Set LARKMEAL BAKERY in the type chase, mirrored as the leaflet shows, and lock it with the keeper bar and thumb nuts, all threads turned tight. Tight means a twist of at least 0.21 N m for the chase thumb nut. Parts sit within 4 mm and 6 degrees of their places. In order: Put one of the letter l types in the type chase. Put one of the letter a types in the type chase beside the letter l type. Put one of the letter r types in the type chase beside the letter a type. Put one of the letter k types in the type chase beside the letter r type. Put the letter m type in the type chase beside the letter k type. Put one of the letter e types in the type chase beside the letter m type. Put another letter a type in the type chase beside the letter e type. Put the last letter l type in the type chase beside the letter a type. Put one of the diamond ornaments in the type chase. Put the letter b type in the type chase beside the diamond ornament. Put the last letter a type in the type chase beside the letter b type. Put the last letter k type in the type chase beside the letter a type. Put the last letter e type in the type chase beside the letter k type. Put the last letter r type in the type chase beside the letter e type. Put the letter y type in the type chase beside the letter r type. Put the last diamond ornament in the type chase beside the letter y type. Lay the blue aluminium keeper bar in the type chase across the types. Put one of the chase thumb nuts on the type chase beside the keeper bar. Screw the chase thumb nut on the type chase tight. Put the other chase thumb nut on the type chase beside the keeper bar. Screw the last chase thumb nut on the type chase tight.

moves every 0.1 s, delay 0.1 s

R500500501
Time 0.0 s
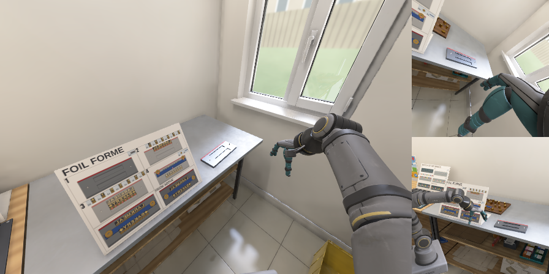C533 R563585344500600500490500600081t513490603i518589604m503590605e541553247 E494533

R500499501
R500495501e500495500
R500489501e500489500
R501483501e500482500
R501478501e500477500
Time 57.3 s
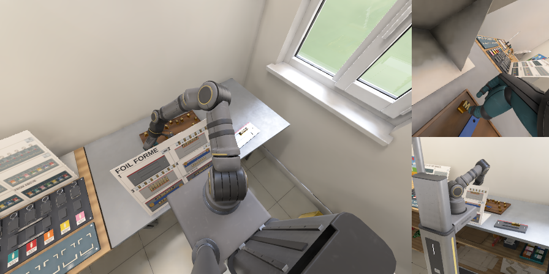C557 R429674340500600500426500432013t513521605i513557606m506537562e505580340 E466558

R507505493
hold
R502501499
hold
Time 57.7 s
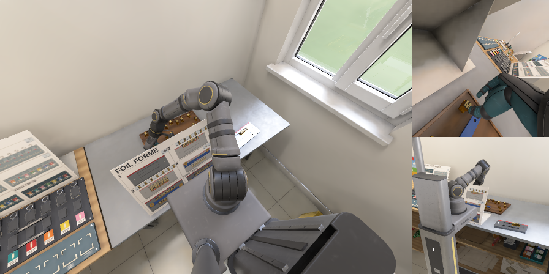C557 R430675339500600500427500432013t513521605i513557606m506537562e506580340 E466558

hold
hold
hold
R501500500
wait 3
R500503500
R500508500
R500515500
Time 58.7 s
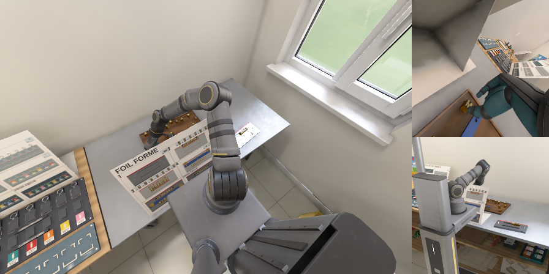C557 R430675339500600500427500432013t513521605i513557606m506537562e506580340 E466558

R500520500
R500519500
R500515500
R500508500
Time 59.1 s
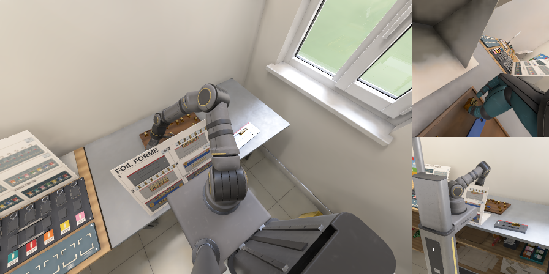C557 R430681339500600499427500432013t513521605i513557606m506537562e505584341 E466558

hold
hold
hold
Rt500505500i500497500
Rt500507500i500494500
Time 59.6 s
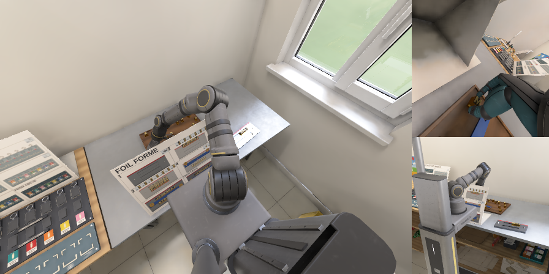C557 R430683339500600500427500432013t513521605i513557606m506537562e504586342 E466558

Rt500507500
Rt500507500i500494500
Rt500504499i500497499
Rt501507498i501494498m500500499
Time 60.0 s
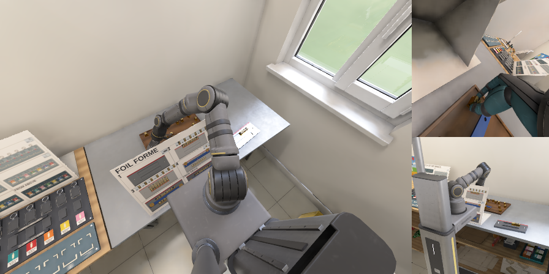C557 R430683339500600500427500432006t513527606i513553606m506537562e504586342 E466558

Rm500500497
hold
R500498500m500500497
R500488500
R503477503t500505498m500500498
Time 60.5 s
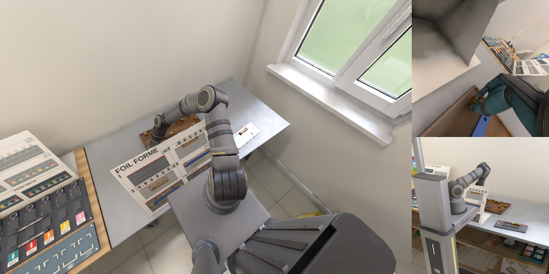C557 R430683339500600500427500432005t513528605i513553606m506537559e504586342 E466558

R516467515
R532463529
R549467544500501500500
R558474551500503500500
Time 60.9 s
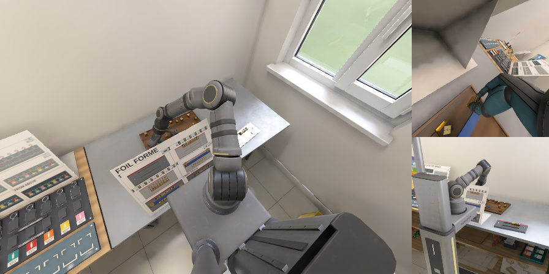C557 R436672345500600500427500432006t513527605i513553605m506537557e509580340 E466558

R565481554500506500500
R568484553499510500500
R572486549499516501500
R574487544499522501500
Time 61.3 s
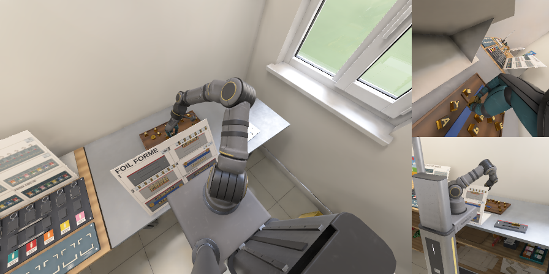C557 R457665363499600500422499438006t513527605i513553605m506537557e523576338 E466558

R578490535499533502500
R581493525498542503500
R585499515499548504500
R587504507499549505500
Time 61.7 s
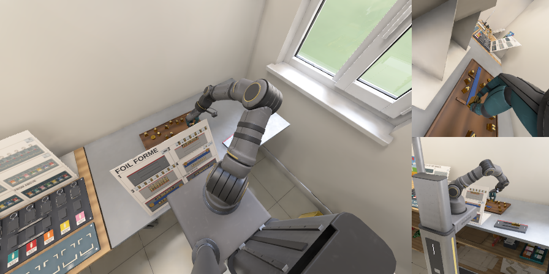C557 R483662374496600499404496472006t513527605i513553605m506537557e539573331 E466558

R587509501500547504500
R587512498500545504500
R586514496501543503500
R586515496502541503500
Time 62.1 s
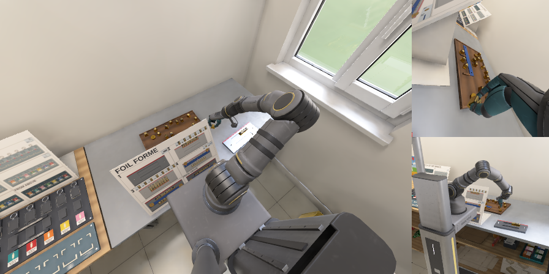C557 R513665375491600503404491527006t513527605i513553605m506537557e555569315 E466558

R584517495502539503500
R579518494502536502500
R562520495502528502500
R542519496501519501500
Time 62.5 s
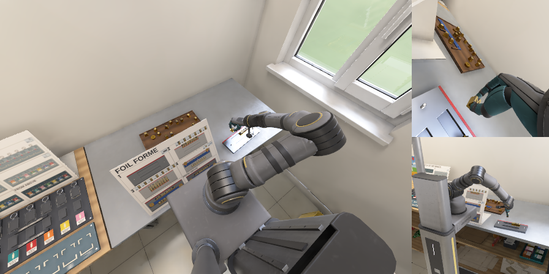C557 R541671374490599509426486566006t513527605i513553605m506537557e566572301 E466558

R521514498501510500500
hold
R501502501
R499500501
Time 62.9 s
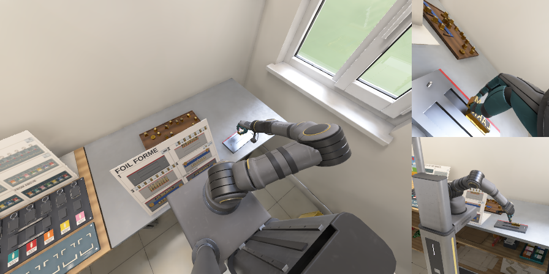C557 R549675373491599512435485575006t513527605i513553605m506537557e570577296 E466558

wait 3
R499499501
hold
R498499501
hold
R499500501
hold
hold
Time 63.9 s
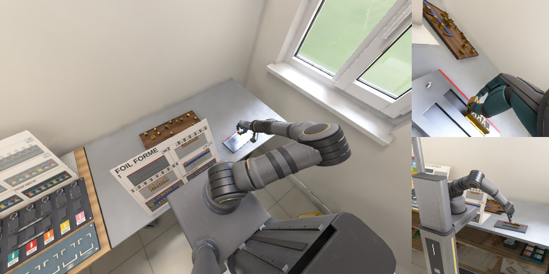C557 R548675374491599512435485575006t513527605i513553605m506537557e570577296 E466558

R500507500501502501500
R501513500501503502500
R502516500501503502500
R502514501
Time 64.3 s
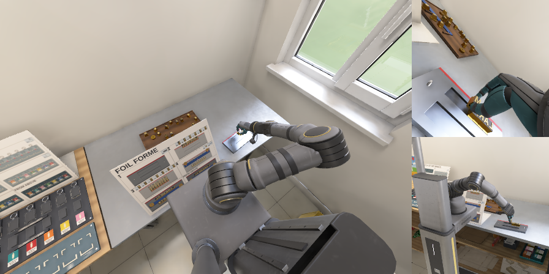C557 R549678374490599513437484576006t513527605i513553605m506537557e571579295 E466558

R501509501
R500505500
R501502499
hold
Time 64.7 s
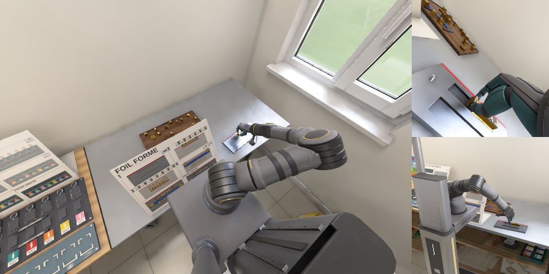C557 R549681374489599513437483576006t513527605i513553605m506537557e573583295 E466558

R499502500496500497500
R498503502493500494500
R498503504491500492500
R499503505492500493500
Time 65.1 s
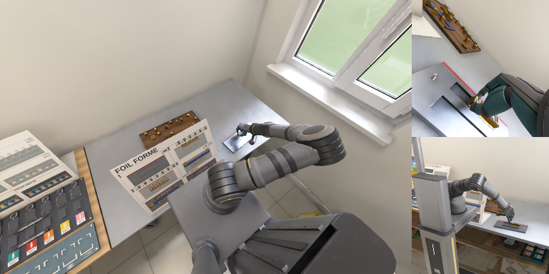C557 R549682373493599509437489577005t512527605i513553605m506537557e572581298 E466558

R500502504
hold
R499501501
hold
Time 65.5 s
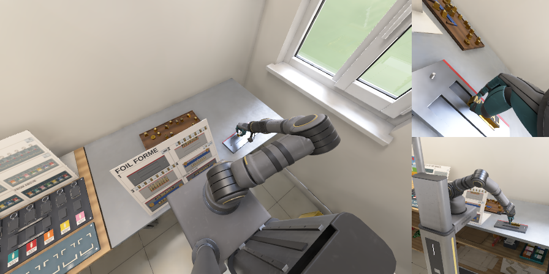C557 R549683374498600503437496577005t513527605i513553605m506537557e568578304 E466558

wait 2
R500500501t500503499i500497499
Rt500501500i500500501
R500499501t500499500i500501500
R500497501t500498500i500502500
R499488501t500498500i500502499
R496479503t500497500i500503500
R481470514499503499500t500497500
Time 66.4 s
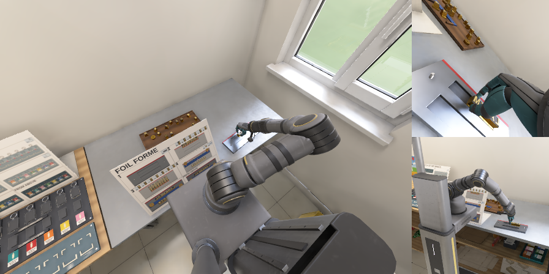C557 R549682374498600503437496577009t513525605i513555605m506537557e567577303 E466558

R463469527499506499500t500497500i500502500m500500502
R442475537499508499500m500499503
R429485539499507500500
R421493537499507500500m500499503
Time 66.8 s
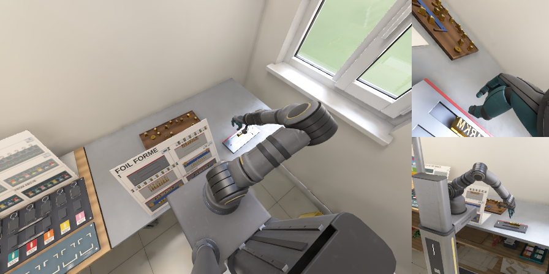C557 R540672381499600502441498581013t513522605i513557605m506537559e560569307 E466558

R418498535500507500500
R417501532500508499500
R416503531500509499500m499501501
R417503530499509499500
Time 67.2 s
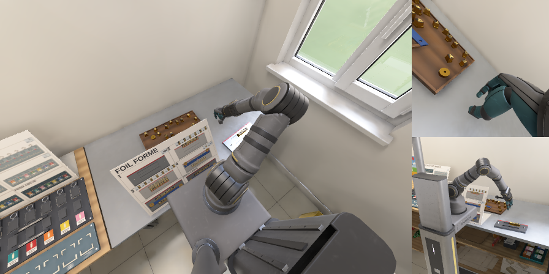C557 R513671393499600501448499585013t513522605i513557605m506536561e546567321 E466558

R421504528499509500500
R437508522500507500500
R456512515500505500500
R478511508
